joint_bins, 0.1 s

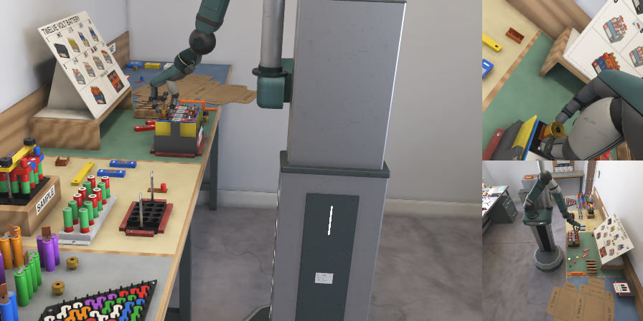R joints -78 35 127 -19 -1, 144 478 954, 1 0 -100, 19 98 0, 13, tips 17 27 124, 15 66 125, 7 44 73. Torso joints 746. Base. Camera -1415 192 1431, 93 3 -37, 5 -100 4

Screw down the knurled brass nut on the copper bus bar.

128 128 128 128 128 26 124 130 128 132 126 128 128 128 128 128 128 128 128
